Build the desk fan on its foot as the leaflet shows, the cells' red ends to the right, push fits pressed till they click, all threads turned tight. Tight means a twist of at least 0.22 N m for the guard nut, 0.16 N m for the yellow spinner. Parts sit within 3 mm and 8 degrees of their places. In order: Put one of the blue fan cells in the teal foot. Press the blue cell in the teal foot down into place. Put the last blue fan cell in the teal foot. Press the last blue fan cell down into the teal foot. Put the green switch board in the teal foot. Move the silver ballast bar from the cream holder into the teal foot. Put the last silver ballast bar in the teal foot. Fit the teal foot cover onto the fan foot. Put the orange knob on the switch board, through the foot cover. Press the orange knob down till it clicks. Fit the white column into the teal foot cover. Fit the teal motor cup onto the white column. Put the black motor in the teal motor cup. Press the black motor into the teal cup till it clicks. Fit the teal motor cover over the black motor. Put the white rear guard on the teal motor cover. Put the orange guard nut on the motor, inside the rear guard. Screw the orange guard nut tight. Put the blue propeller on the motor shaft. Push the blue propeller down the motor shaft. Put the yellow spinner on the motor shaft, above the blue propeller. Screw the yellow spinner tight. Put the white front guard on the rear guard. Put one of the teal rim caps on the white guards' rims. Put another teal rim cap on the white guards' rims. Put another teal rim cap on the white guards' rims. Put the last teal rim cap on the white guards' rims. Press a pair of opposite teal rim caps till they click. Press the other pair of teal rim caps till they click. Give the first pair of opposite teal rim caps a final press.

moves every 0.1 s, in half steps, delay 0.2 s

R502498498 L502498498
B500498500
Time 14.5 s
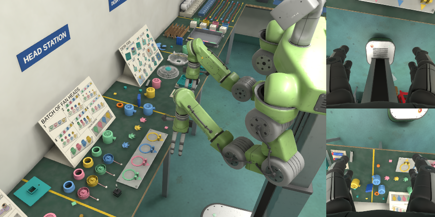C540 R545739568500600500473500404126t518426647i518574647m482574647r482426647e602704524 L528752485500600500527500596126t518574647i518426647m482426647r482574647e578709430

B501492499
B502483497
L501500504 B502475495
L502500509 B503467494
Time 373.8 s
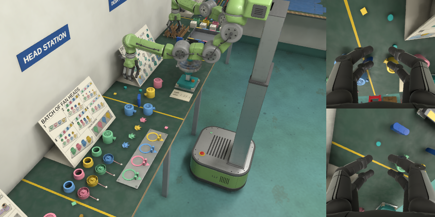C540 R529763803500600500599500512030t519476647i518523647m482523647r482477647e585696748 L458769640500600500552500585030t518523646i518477647m482477647r482523646e534710622

R502540498e496540501 L502540498e496540501
R503542496e498542502 L502542498e496540501
R501538496e498540502 L502540498e496538501
R500538498e498538502 L502538498e496538501
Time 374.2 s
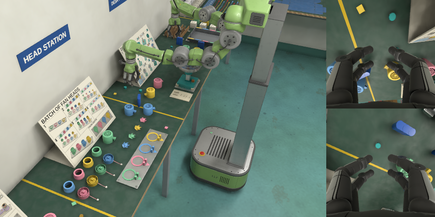C540 R529774803500600500599500512030t519476647i518523647m482523647r482477647e585705748 L458779640500600500552500585030t518523646i518477647m482477647r482523646e534719622

R502536498e498538502 L502536498e496538501
R502532498e498536502 L502534498e496536501
R502524498e498532502 L502526498e496532501
R503514496e498520500 L503514496e496520501
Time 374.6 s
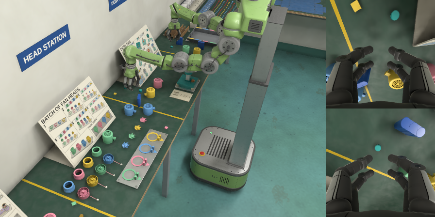C540 R529781803500600500599500512030t519476647i518523647m482523647r482477647e584714748 L458787640500600500552500585030t518523646i518477647m482477647r482523646e534728622

hold
hold
L502500498
R502500498
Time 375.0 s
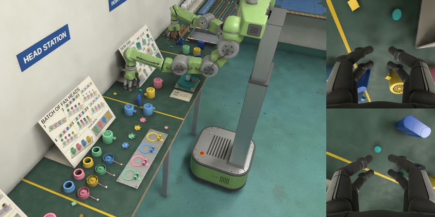C540 R529785802500600500599500512030t519476647i518523647m482523647r482477647e585719748 L458791639500600500552500586030t518523646i518477647m482477647r482523646e534733622

hold
R502506498
R500522500502498500500e496518501
R500536500
R500540500
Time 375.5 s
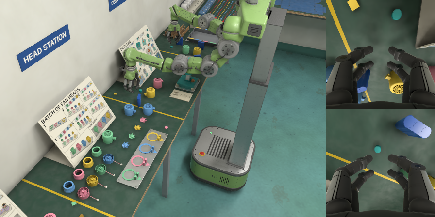C540 R529786803500600500599500512030t519476647i518523647m482523647r482477647e584719748 L458791640500600500552500585030t518523646i518477647m482477647r482523646e534733622

R500530500
R502516498
hold
hold
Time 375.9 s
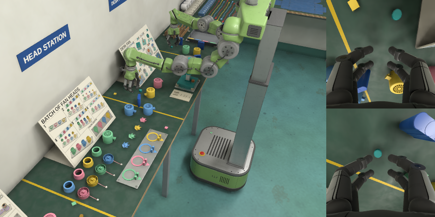C540 R529794803500600500599500513030t519476647i518523647m482523647r482477647e584723748 L458791639500600500552500585030t518523646i518477647m482477647r482523646e534734622

R497512495
R491526496
R494524499
R500516500
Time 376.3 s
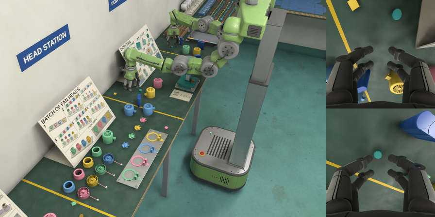C540 R528795803500600500599500513030t519476647i518523647m482523647r482477647e583724749 L458791639500600500552500585030t518523646i518477647m482477647r482523646e534734622

R502508498
hold
hold
Rt500503500i500497500m500497500r500503500
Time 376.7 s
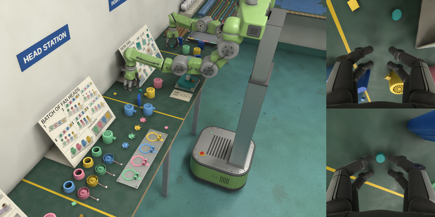C540 R527800803500600500599500513030t519476647i518523647m482523647r482477647e582725749 L458791640500600500552500585030t518523646i518477647m482477647r482523646e534734622

Rt500505500i500495500m500495500r500505500
Rt500505500i500495500m500495500r500505500
Rt500505500i500495500m500495500r500505500
Rt500505500i500495500m500495500r500505500
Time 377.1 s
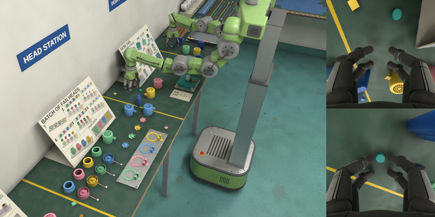C540 R527800803500600500599500513026t519479647i518521647m482521647r482479647e582725749 L458791639500600500552500585030t518523646i518477647m482477647r482523646e534734622

Rt500505500i500495500m500495500r500505500
Rt499500500i500499500m500495500r500505500 L502498498
Rt500499500m500495500r500505500
Rm500495500r500505500
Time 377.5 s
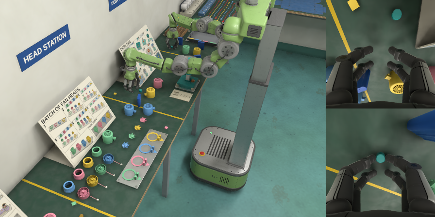C540 R527800803500600500599500513017t519484647i518517647m482516647r482484647e582725749 L458791639500600500552500585030t518523646i518477647m482477647r482523646e534734622

Rm500495500r500505500
Rm500494500r500505500
Rm500494500r500506500
Rt500506498i500492497m500494497r500506497
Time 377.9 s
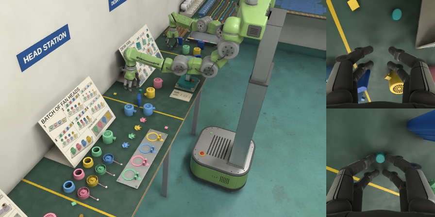C540 R527800803500600500599500513018t519483647i518517647m482510647r482490647e582725749 L458791639500600500552500585030t518523646i518477647m482477647r482523646e534734622

Rt500515494i500480491m500483490r500517490
Rt500522489i500469484m500473482r500527482
Rt500523489i500468483m500472482r500528482
Ri500468483
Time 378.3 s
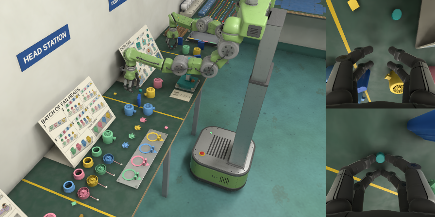C540 R527800803500600500599500513015t519484647i518515646m482506646r482494646e582725749 L458791639500600500552500585030t518523646i518477647m482477647r482523646e534734622

hold
hold
R503482495500506500500
R502468490500516500500
R500468478500532500500
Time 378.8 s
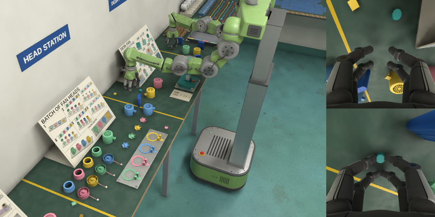C540 R527800803500600500599500513013t519485646i518515646m482505645r482495645e582725749 L458791639500600500552500585030t518523646i518477647m482477647r482523646e534734622

R501478464500548500500
R500486457500556500500
R500490457498558500500
R500492459498558500500
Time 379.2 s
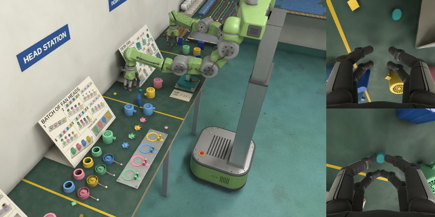C540 R527794799500600501599500489013t519485646i518515646m482505645r482495645e584726745 L458791639500600500552500585030t518523646i518477647m482477647r482523646e534734622

R500494461500558500500
R501496464500558500500
R501494465498560500500
R501492465498560500500
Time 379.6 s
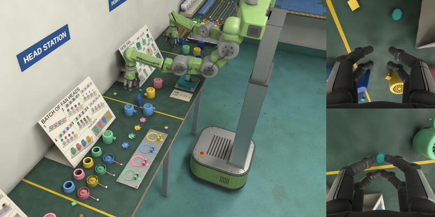C540 R526793790500600501585501448013t519485646i518515646m482505645r482495645e586732739 L458791639500600500552500585030t518523646i518477647m482477647r482523646e533734622

R501494465500558500500
R500494467500558500500
R500492467498558500500
R500492467498558500500
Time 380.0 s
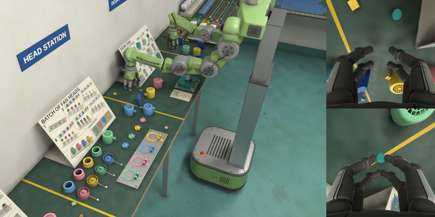C540 R526792783499600501553501415013t519485646i518515646m482505645r482495645e588736735 L458791639500600500552500585030t518523646i518477647m482477647r482523646e533734622

R500492469500560500500
R500492469500560500500
R500490467498558500500
R500490467498558500500
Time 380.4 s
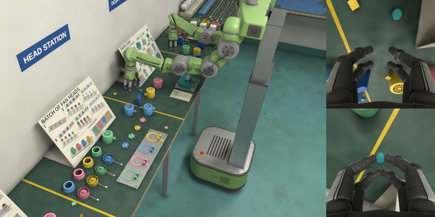C540 R526790776499600500511500401013t519485646i518515646m482505645r482495645e589739731 L458791639500600500552500585030t518523646i518477647m482477647r482523646e533734622

R500490467500558500500
R500490467500560500500
R500488467498560500500
R501488465498558500500
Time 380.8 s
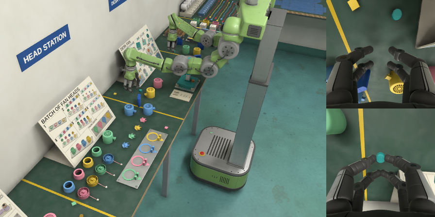C540 R525788769499600500467500406013t519485646i518515646m482505645r482495645e589742727 L458791639500600500552500585030t518523646i518477647m482477647r482523646e533734622

R501488465500558500500
R501488464500558500500
R500488461498558500500
R500488461498554500500e497498485
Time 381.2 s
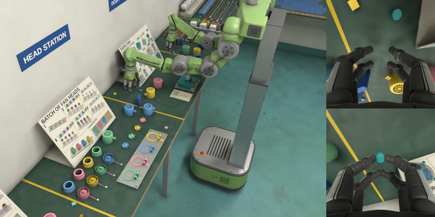C540 R525786762499600500429500430013t519485646i518515646m482505645r482495645e590745724 L458791639500600500552500585030t518523646i518477647m482477647r482523646e533734622

R501492464500546500500e503490484 Le498496502
R502492470500534500500
R503496476498524500500
R500496488498514500500
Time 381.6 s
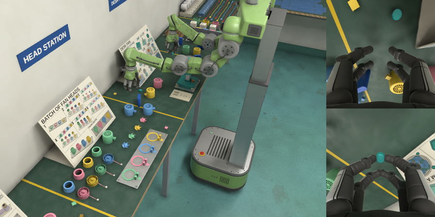C540 R525784753499600500407500464013t519485646i518515646m482505645r482495645e591745720 L458791639500600500552500585030t518523646i518477647m482477647r482523646e533733622

R501498496
hold
hold
hold
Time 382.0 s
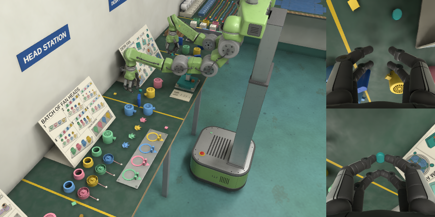C540 R524783750500600500403500475013t519485646i518515646m482505645r482495645e591745719 L458791639500600500552500585030t518523646i518477647m482477647r482523646e533733622

hold
hold
R502500500
hold
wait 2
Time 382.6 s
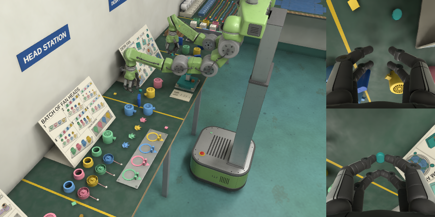C540 R525783750500600500403500475013t519485646i518515646m482505645r482495645e591745719 L458791639500600500552500585030t518523646i518477647m482477647r482523646e533733622

R504494501 L502494498
R504486501 L502486498e496482501
R502472500e500464498 L504472501e498468502
R502458498e500450498 L504458501e498456502
R504450499e498448500 L504450499e496448501
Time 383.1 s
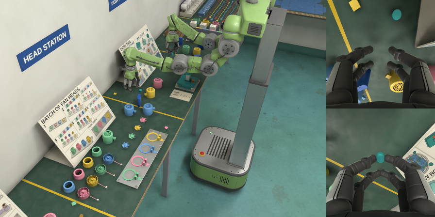C540 R525781750500600500403500475013t519485646i518515646m482505645r482495645e591744719 L458789639500600500552500585030t518523646i518477647m482477647r482523646e533732622

R502442498e498444502 L502442498e496442501
R502436500e496442501 L502436498e496442501
R502442500e496448501 L502442498e496448501
R502454500e496456501 L502452500e496454501
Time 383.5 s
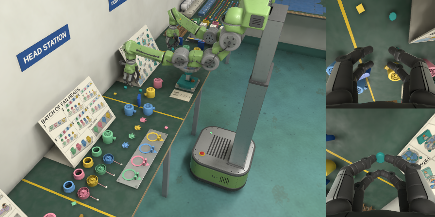C540 R525771750500600500403500475013t519485646i518515646m482505645r482495645e592732719 L458779639500600500552500585030t518523646i518477647m482477647r482523646e534721622

R502458500e498458502 L502456500e495456503
R502456498e498458500 L502458500e496456501
R502456498e498458500 L502458498e496456501
R502458498e498458502 L504456499e496456501
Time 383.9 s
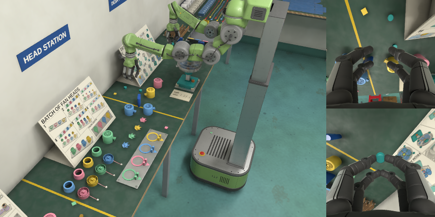C540 R525760750500600500403500475013t519485646i518515646m482505645r482495645e591721719 L458768639500600500552500585030t518523646i518477647m482477647r482523646e533711622

R502462500e498462502 L504462499e498458502
R502474500e498470500 L502474500e496466501
R502488500 L502488500
R502496498
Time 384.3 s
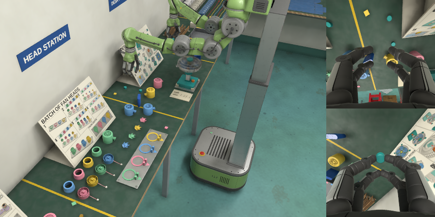C540 R525751750500600500403500475013t519485646i518515646m482505645r482495645e591712719 L458758639500600500552500585030t518523646i518477647m482477647r482523646e534701622

hold
hold
hold
L504496499
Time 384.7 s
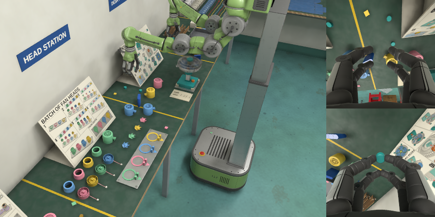C540 R524750750500600500403500475013t519485646i518515646m482505645r482495645e592710719 L458758639500600500552500585030t518523646i518477647m482477647r482523646e533700622

B494503500
B482508500
B469514501
B458519502
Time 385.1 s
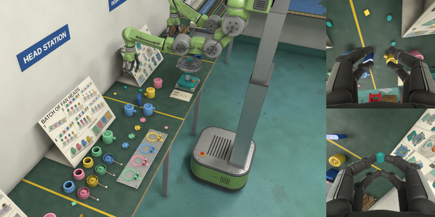C540 R525751749500600499403500475013t519485646i518515646m482505645r482495645e592710718 L459758639500600500552500585030t518523646i518477647m482477647r482523646e534700621

B450522502
B446524501
R502498498502500500500 B447524501
B452521501
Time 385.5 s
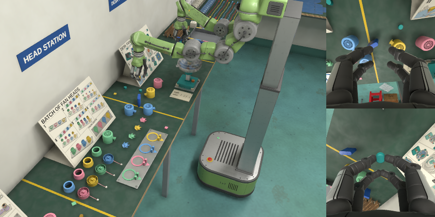C540 R540750733500600500403500475013t519485646i518515646m482505645r482495645e605710704 L474757622500600500551500586030t518523646i518477647m482477647r482523646e548700607

B461517501
B473512501
B485507501
hold
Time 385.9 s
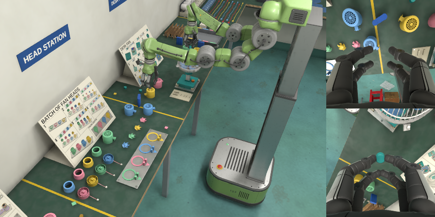C540 R555750716500600501403500474013t519485646i518515646m482505645r482495645e620710687 L489757605500600501551500586030t518523646i518477647m482477647r482523646e563699590

hold
hold
hold
hold
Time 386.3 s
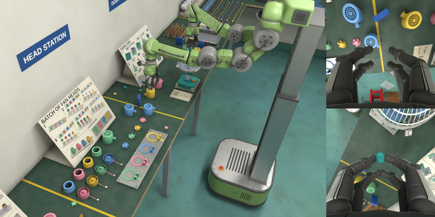C540 R555751715500600500403500474013t519485646i518515646m482505645r482495645e623710684 L490758604500600500551500586030t518523646i518477647m482477647r482523646e566699586

hold
R505496497
hold
hold
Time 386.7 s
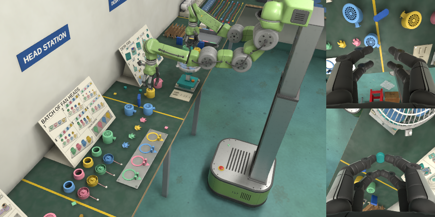C540 R556750715500600500403500474013t519485646i518515646m482505645r482495645e623710684 L490757603500600500551500586030t518523646i518477647m482477647r482523646e566700586

R500482500
R497464495
R480468480500498500500e480466496 Le498500502
R458478463500496500500
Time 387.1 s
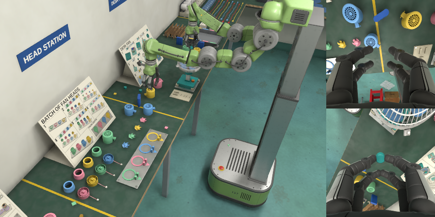C540 R555748715500600500403500474013t519485646i518515646m482505645r482495645e623709684 L490758604500600500551500586030t518523646i518477647m482477647r482523646e566700586

R440484451500490500500
R435494448500486500500
R453520462500486502500
R477544481502488502500
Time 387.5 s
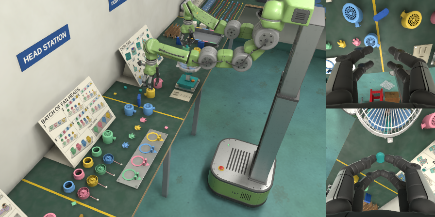C540 R545743706500600500405500469013t519485646i518515646m482505645r482495645e616703682 L490757603500600500551500586030t518523646i518477647m482477647r482523646e566700586

R495544493
R502532498500496502500
R504518501
R504506501
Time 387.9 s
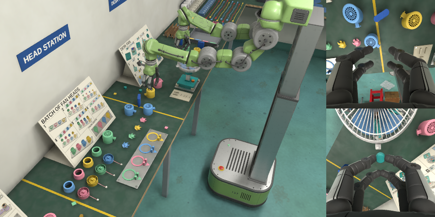C540 R539752702500600501407501462013t519485646i518515646m482505645r482495645e612706680 L490758603500600500551500586030t518523646i518477647m482477647r482523646e566700586

hold
hold
R513500488
R520504480
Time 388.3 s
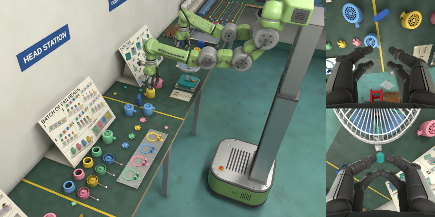C540 R539753702500600500408500462013t519485646i518515646m482505645r482495645e612708680 L490757603500600500551500586030t518523646i518477647m482477647r482523646e566700586

R518506483
R509508494
R502510498
R500510500
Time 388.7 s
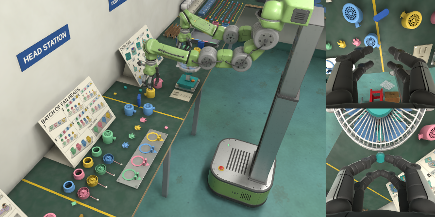C540 R542755699500600501408500462013t519485646i518515646m482505645r482495645e615710678 L490757603500600500551500586030t518523646i518477647m482477647r482523646e566700586

R502506500
hold
hold
hold
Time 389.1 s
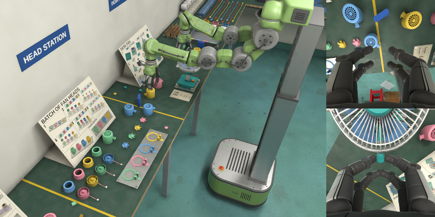C540 R542757699500600500408500462013t519485646i518515646m482505645r482495645e615711678 L490758603500600500551500586030t518523646i518477647m482477647r482523646e566700586

R502500500
R502504500t500517493i500475489m500479488r500521488
Rt500506498i500491497m500492497r500508497
Rt500499500i500501500m500501500r500499500
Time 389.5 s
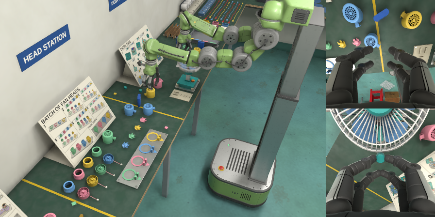C540 R542757699500600500408500462013t519485646i518515646m482505645r482495645e615711678 L490757603500600500551500586030t518523646i518477647m482477647r482523646e566700586

Rt500499500m500501500r500499500
Rt500498499i500501499m500501499r500499499
Ri500502499m500502499r500498499
Rt500495500i500505500m500507500r500493500
Rt500495501i500506501m500512501r500489501
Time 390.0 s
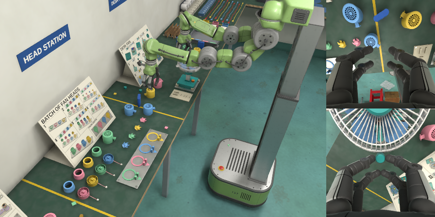C540 R542757699500600500408500462018t519483646i518517646m482507646r482493645e615711678 L490757603500600500551500586030t518523646i518477647m482477647r482523646e566700586

Ri500503500r500489501
Rt500500501i500500501m500507501r500493501
Rt500502500i500499500
Ri500499500m500502500
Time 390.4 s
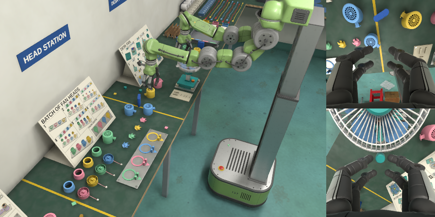C540 R542757699500600500408500462028t519478647i518522646m482518646r482482646e615711678 L490757603500600500551500586030t518523646i518477647m482477647r482523646e566700586

Rr500499500
Rm500501500
hold
R502496500 L504496499500498500500
R502480500 L506492499500488500500
R504458501500502500500 L511490498500476500500
R506434501500512500500 L519494496500462500500
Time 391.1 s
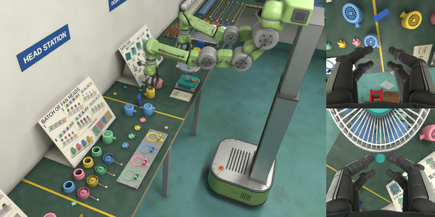C540 R542757699500600500408500462025t519480647i518521646m482520646r482480646e615711678 L490757603500600500551500586030t518523646i518477647m482477647r482523646e566700586

R509418508500524500500t500497500i500502500m500503500r500497500 L526500493500450500500
R518424530500538500500i500503500 L526502493500444500500
R530442555500548500500r500497500 L524504495500442500500
R537474571498554500500 L524504495500442500500
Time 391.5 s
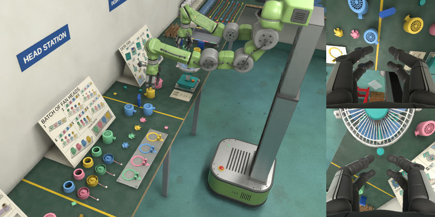C540 R542744700500600501404500470026t519479647i518521646m482521646r482479646e614704679 L493757602500600500525500597030t518523646i518477647m482477647r482523646e569703586

R540500575498554500500 L524504495500442500500
R540508575500554498500 L524502495500442500500
R538506573500556498500 L522502494500442500500
R539502571500554500500 L522502494500442498500
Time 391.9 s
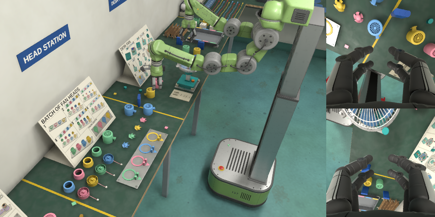C540 R549737714500600500400500509031t519477647i518524647m482523646r482477646e616701685 L498758601499600500481499598030t518523646i518477647m482477647r482523646e573708584

R540500573502554500500 L524502493500440498500
R542500576502554500500 L524500493500440500500
R541500578500552500500 L524500493498442500500
R540500573500546500500 L526500495500448498500
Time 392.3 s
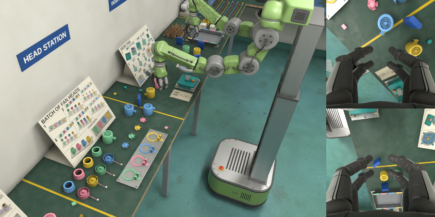C540 R558738731500600500413500549031t519477647i518524647m482523646r482477646e619703693 L503758600500600501440499580030t518523646i518477647m482477647r482523646e577712583

R534502566502536500500 L524500495500454500500
R525508548502526500500 L520500494500464500500
R517512528500516500500 L515500495500476498500
R510508512500508500500 L509500496500488498500
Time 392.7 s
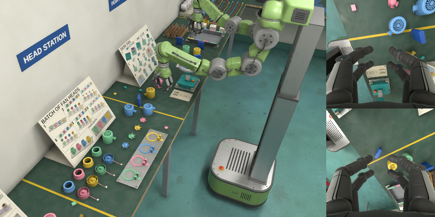C540 R566739747500600500435500576031t519477647i518524647m482523646r482477646e621704701 L507759598499600500413499549031t518523646i518477647m482477647r482523646e581715582

R506502501502502500500 L505500497500496500500
R503498496
hold
hold
